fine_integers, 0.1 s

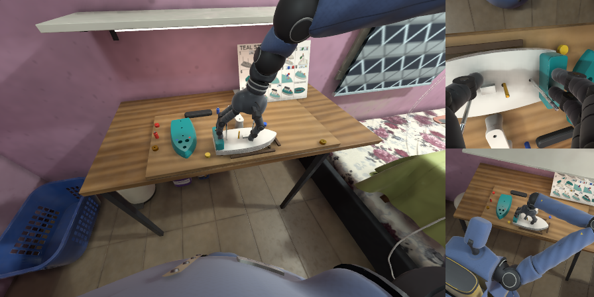R 550 -29 97, -2 26 -96, -10 96 26, 100, tips 0 -66 177, 15 57 180, -15 57 180. Base. Head 3 48. Camera 134 -1 478, 67 3 -74, 5 -100 0
54997,-2934,9745,1631,-31001,-4170,10015,0,-6586,17725,1517,5668,17966,-1517,5689,17976,0,0,0,455,8366

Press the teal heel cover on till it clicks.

54897,-2954,10757,1702,-31026,-4005,9782,0,-6477,17723,1517,5702,17915,-1517,5716,17939,-11,-28,-7,455,8356
